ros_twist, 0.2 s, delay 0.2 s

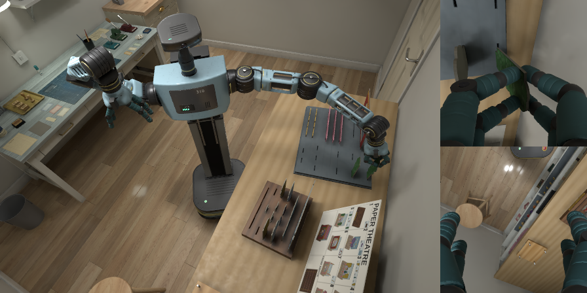R 367 -184 570, 0 0 -100, 0 100 0, 112, tips 19 -66 131, 19 66 131, -19 66 131, -19 -66 131. L 426 742 157, 12 27 -96, 38 88 30, 0, tips 19 14 131, 19 0 126, -19 1 125, -19 15 132. Base. Camera 998 146 1162, -61 -5 -79, 8 99 -13

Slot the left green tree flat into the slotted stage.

right_twist: {linear: {x: 0.000, y: 0.000, z: 0.000}, angular: {x: 0.00, y: 0.00, z: 0.00}}
right_gripper: {position: 0.112}
right_thumb: {thumb_x: 0.000, thumb_y: 0.000, thumb_z: 0.000}
right_index: {index_x: 0.000, index_y: 0.000, index_z: 0.000}
right_middle: {middle_x: 0.000, middle_y: 0.000, middle_z: 0.000}
right_ring: {ring_x: 0.000, ring_y: 0.000, ring_z: 0.000}
left_twist: {linear: {x: 0.092, y: -0.188, z: 0.056}, angular: {x: 0.02, y: -0.03, z: -0.08}}
left_gripper: {position: 0.000}
left_thumb: {thumb_x: 0.000, thumb_y: 0.000, thumb_z: 0.000}
left_index: {index_x: 0.000, index_y: 0.000, index_z: 0.000}
left_middle: {middle_x: 0.000, middle_y: 0.000, middle_z: 0.000}
left_ring: {ring_x: 0.000, ring_y: 0.000, ring_z: 0.000}
cmd_vel: {linear: {x: 0.000, y: 0.000}, angular: {z: 0.00}}
